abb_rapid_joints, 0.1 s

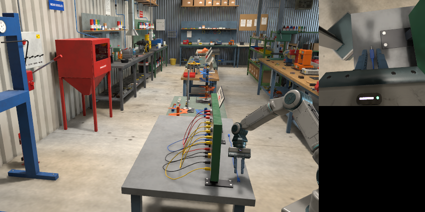R joints 121 55 32 88 -6 72 -140, 38 -471 54, 38 43 -82, 76 -66 1, 22. Torso joints 510. Base. Camera 1038 425 773, -48 -83 -28, -86 50 0
MoveAbsJ [121.5,55.3,32.0,88.0,-6.1,71.6,-140.5], vmax, fine, tool0;
g_MoveTo 21.8;
Set_torso [510.5];
Set_base [0.0,0.0,0.0];

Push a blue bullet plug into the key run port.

MoveAbsJ [120.8,57.4,31.4,87.6,-7.4,70.4,-141.6], vmax, fine, tool0;
